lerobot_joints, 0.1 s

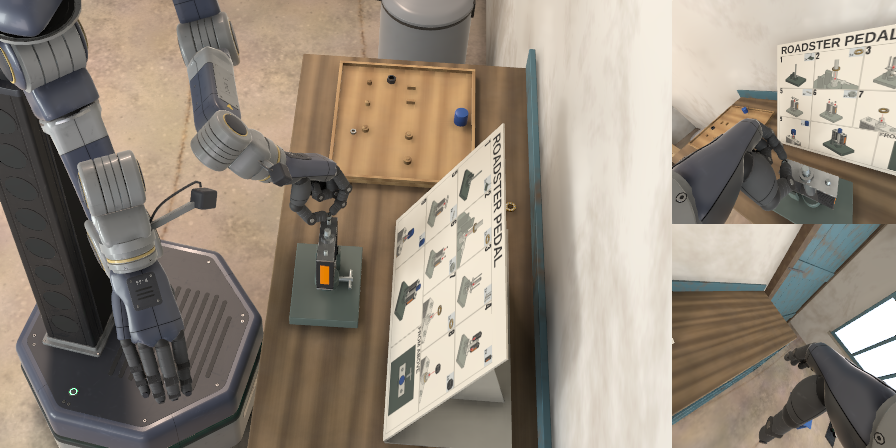R joints 41 33 9 118 -9 -114 -1, 341 -500 312, 0 0 -100, 58 -82 0, 96, tips 15 -12 123, 21 106 124, 4 106 125, -13 107 122, -28 104 102. L joints -47 32 -20 72 -36 -100 116, 452 -117 150, 35 -19 -92, -62 -78 -7, 0, tips 18 -35 107, 19 -55 109, 6 -45 63, -10 -43 56, -22 -42 51. Torso joints 670. Base. Camera 715 -1166 1524, -14 60 -79, 97 25 1
{"right_j1.pos": 40.5, "right_j2.pos": 33.4, "right_j3.pos": 9.2, "right_j4.pos": 118.2, "right_j5.pos": -8.8, "right_j6.pos": -114.0, "right_j7.pos": -1.3, "right_grip.pos": 100, "right_thumb_x.pos": 15.0, "right_thumb_y.pos": -12.0, "right_thumb_z.pos": 123.1, "right_index_x.pos": 21.1, "right_index_y.pos": 105.6, "right_index_z.pos": 124.2, "right_middle_x.pos": 4.0, "right_middle_y.pos": 106.2, "right_middle_z.pos": 125.3, "right_ring_x.pos": -12.5, "right_ring_y.pos": 106.7, "right_ring_z.pos": 121.6, "right_little_x.pos": -28.1, "right_little_y.pos": 104.4, "right_little_z.pos": 102.2, "left_j1.pos": -46.6, "left_j2.pos": 32.0, "left_j3.pos": -20.1, "left_j4.pos": 71.7, "left_j5.pos": -36.4, "left_j6.pos": -99.6, "left_j7.pos": 115.7, "left_grip.pos": 0, "left_thumb_x.pos": 18.2, "left_thumb_y.pos": -34.8, "left_thumb_z.pos": 106.8, "left_index_x.pos": 18.6, "left_index_y.pos": -55.1, "left_index_z.pos": 108.9, "left_middle_x.pos": 6.4, "left_middle_y.pos": -44.9, "left_middle_z.pos": 62.7, "left_ring_x.pos": -10.2, "left_ring_y.pos": -43.1, "left_ring_z.pos": 55.8, "left_little_x.pos": -22.0, "left_little_y.pos": -42.3, "left_little_z.pos": 50.9, "t1.pos": 669.8, "forward.pos": 0.0, "left.pos": 0.0, "turn_left.pos": 0.0}

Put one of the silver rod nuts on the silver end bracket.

{"right_j1.pos": 40.5, "right_j2.pos": 33.4, "right_j3.pos": 9.2, "right_j4.pos": 118.2, "right_j5.pos": -8.9, "right_j6.pos": -114.0, "right_j7.pos": -1.3, "right_grip.pos": 100, "right_thumb_x.pos": 14.9, "right_thumb_y.pos": -11.9, "right_thumb_z.pos": 123.1, "right_index_x.pos": 21.1, "right_index_y.pos": 105.6, "right_index_z.pos": 124.3, "right_middle_x.pos": 3.9, "right_middle_y.pos": 106.2, "right_middle_z.pos": 125.3, "right_ring_x.pos": -12.6, "right_ring_y.pos": 106.7, "right_ring_z.pos": 121.6, "right_little_x.pos": -28.2, "right_little_y.pos": 104.3, "right_little_z.pos": 102.2, "left_j1.pos": -46.7, "left_j2.pos": 32.6, "left_j3.pos": -19.9, "left_j4.pos": 70.9, "left_j5.pos": -36.0, "left_j6.pos": -100.0, "left_j7.pos": 115.1, "left_grip.pos": 0, "left_thumb_x.pos": 19.7, "left_thumb_y.pos": -45.2, "left_thumb_z.pos": 101.0, "left_index_x.pos": 20.5, "left_index_y.pos": -45.6, "left_index_z.pos": 102.9, "left_middle_x.pos": 6.4, "left_middle_y.pos": -44.8, "left_middle_z.pos": 62.7, "left_ring_x.pos": -10.6, "left_ring_y.pos": -42.6, "left_ring_z.pos": 55.9, "left_little_x.pos": -21.6, "left_little_y.pos": -42.3, "left_little_z.pos": 50.8, "t1.pos": 669.8, "forward.pos": 0.1, "left.pos": 0.0, "turn_left.pos": 0.0}
